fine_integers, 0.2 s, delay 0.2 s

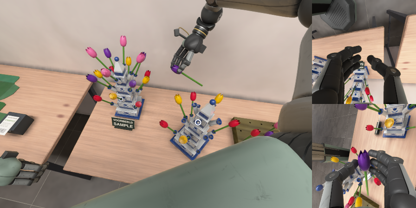R 538 -271 419, -26 59 -76, 88 -17 -44, 25, tips 0 -21 145, 23 18 146, 0 22 147, -23 17 146. L 349 364 274, 10 -25 -96, 71 70 -11, 14, tips 0 16 145, 23 -15 146, 0 -15 147, -23 -15 147. Base. Head -19 55. Camera 123 -22 829, 53 -18 -82, -32 -95 0
53805,-27089,41879,-19860,-14257,-1846,2531,0,-2123,14474,2303,1842,14620,0,2178,14722,-2303,1707,14630,34908,36441,27436,11204,27170,-2863,1354,0,1645,14496,2303,-1459,14635,0,-1479,14663,-2303,-1534,14670,0,0,0,-3303,9671

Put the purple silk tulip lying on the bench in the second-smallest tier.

49583,-20364,45520,-16589,-15006,-2633,1058,0,-1318,14230,2303,1522,14530,0,1451,14528,-2303,1386,14535,34891,36446,27452,11201,27159,-2851,1409,0,1682,14462,2303,-1477,14635,0,-1536,14637,-2303,-1539,14665,2,3,1,-3298,9672
